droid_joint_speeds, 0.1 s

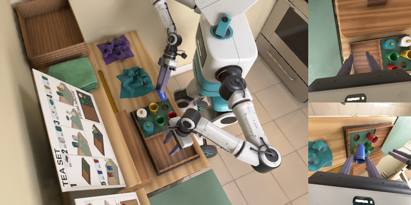R joints 107 22 -112 135 44 -43 -51, 333 93 155, 29 64 -71, -26 77 59, 47. L joints 94 103 -85 139 -96 88 -125, 315 412 159, 24 9 -97, 34 -94 0, 50. Torso joints 289. Base. Camera 435 778 1230, -5 -49 -87, -100 6 3

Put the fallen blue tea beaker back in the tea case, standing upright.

[0.22, -0.23, -0.12, -0.05, 0.05, 0.09, -0.45, 0.73, 0.00, 0.00, 0.00, 0.00, 0.00, 0.00, 0.00, 0.61, -0.001, 0.000, 0.000, 0.00]
